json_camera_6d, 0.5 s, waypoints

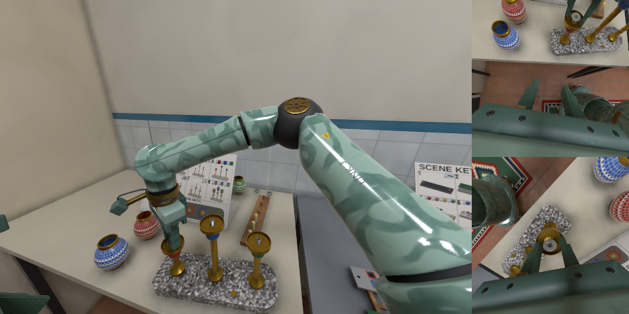R -165 211 406, 0 94 34, -70 -24 68, 35. L -289 235 234, 23 66 72, 89 15 -42, 45. Base. Head -36 20. Camera 481, 0 -94 -34
{"right": {"position": [-0.165, 0.211, 0.406], "rotation": [-0.718, 0.239, -0.654, -0.696, -0.245, 0.675], "gripper": 0.035}, "left": {"position": [-0.289, 0.235, 0.234], "rotation": [0.386, -0.739, 0.552, 0.894, 0.151, -0.422], "gripper": 0.045}, "base": [0.000, 0.000, 0.000], "head": [-0.628, 0.350]}

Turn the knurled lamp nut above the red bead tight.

{"right": {"position": [-0.165, 0.211, 0.406], "rotation": [-0.123, 0.341, -0.932, -0.992, -0.040, 0.116], "gripper": 0.035}, "left": {"position": [-0.289, 0.235, 0.235], "rotation": [0.386, -0.739, 0.552, 0.894, 0.151, -0.422], "gripper": 0.045}, "base": [0.000, 0.000, 0.001], "head": [-0.626, 0.351]}
